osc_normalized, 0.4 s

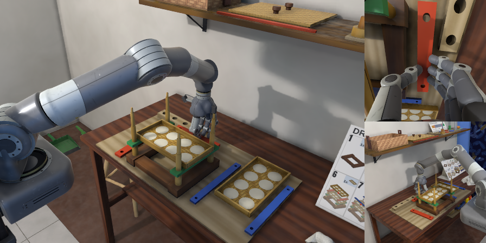R 729 -100 76, 0 0 -100, 100 3 0, 12, tips 0 -19 176, 30 17 178, 0 17 178, -30 16 178. Camera -133 -742 786, 64 56 -52, 66 -75 2

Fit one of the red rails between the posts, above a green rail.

[-0.001, -0.003, 0.035, 0.000, 0.000, 0.000, 1.00, 0.000, 0.000, 0.000, 0.000, 0.000, 0.000, 0.000, 0.000, 0.000, 0.000, 0.000, 0.000]
